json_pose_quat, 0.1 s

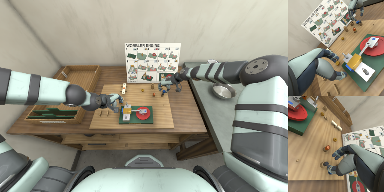R 572 -139 75, -2 0 -100, 49 87 -1, 29, tips 13 19 104, 20 60 105, 5 60 105, -8 34 56. L 419 142 122, -3 -15 -99, -98 18 0, 43, tips 13 -11 105, 20 -67 106, 5 -68 105, -8 -34 55. Base. Head 0 53. Camera 129 0 596, 60 0 -80, 0 -100 0
{"right": {"position": [0.572, -0.139, 0.075], "rotation": [0.012, -0.255, -0.967, 0.001], "gripper": 0.029, "thumb": [0.013, 0.019, 0.104], "index": [0.020, 0.060, 0.105], "middle": [0.005, 0.060, 0.105], "ring": [-0.008, 0.034, 0.056]}, "left": {"position": [0.419, 0.142, 0.122], "rotation": [0.062, 0.640, -0.764, 0.049], "gripper": 0.043, "thumb": [0.013, -0.011, 0.105], "index": [0.020, -0.067, 0.106], "middle": [0.005, -0.068, 0.105], "ring": [-0.008, -0.034, 0.055]}, "base": [0.000, 0.000, 0.000], "head": [-0.001, 0.919]}

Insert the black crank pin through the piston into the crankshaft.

{"right": {"position": [0.572, -0.140, 0.075], "index": [0.020, 0.061, 0.105], "middle": [0.005, 0.061, 0.105]}, "left": {"position": [0.420, 0.140, 0.123], "gripper": 0.044, "ring": [-0.008, -0.033, 0.055]}}
